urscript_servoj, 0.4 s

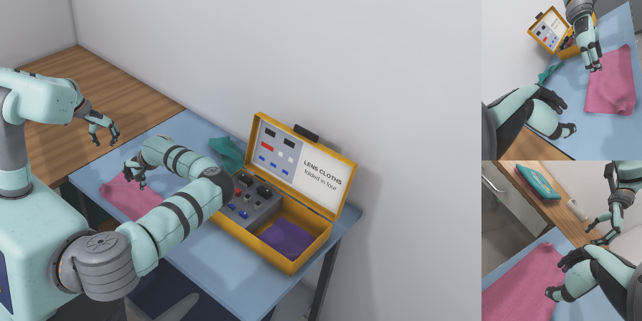R joints 95 21 -90 83 109 -42 -3, 436 147 871, 0 1 -100, 0 100 1, 39, tips 13 13 104, 18 65 105, 3 66 105. L joints 62 95 -70 114 116 -39 -4, 461 317 912, -5 -6 -100, -77 64 0, 29, tips 12 -19 104, 18 -60 105, 3 -60 105. Torso joints 226. Base. Camera -219 -754 1910, 60 47 -65, 65 -76 6
servoj([1.6513, 0.3669, -1.5656, 1.4532, 1.9017, -0.7281, -0.0577]) # right
rq_move(130) # right
set_thumb([0.013, 0.013, 0.104]) # right
set_index([0.018, 0.065, 0.105]) # right
set_middle([0.003, 0.066, 0.105]) # right
servoj([1.0898, 1.6667, -1.2209, 1.9824, 2.0184, -0.6732, -0.0692]) # left
rq_move(165) # left
set_thumb([0.012, -0.019, 0.104]) # left
set_index([0.018, -0.060, 0.105]) # left
set_middle([0.003, -0.060, 0.105]) # left
set_torso([0.226])
set_base([0.000, 0.000, 0.0000])

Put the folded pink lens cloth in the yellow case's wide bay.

servoj([1.5982, 0.3297, -1.5926, 1.4102, 1.8559, -0.6896, -0.0959]) # right
rq_move(131) # right
set_thumb([0.013, 0.014, 0.104]) # right
set_index([0.018, 0.066, 0.105]) # right
servoj([1.0892, 1.6656, -1.2214, 1.9817, 2.0176, -0.6726, -0.0693]) # left
rq_move(164) # left
set_thumb([0.013, -0.019, 0.104]) # left
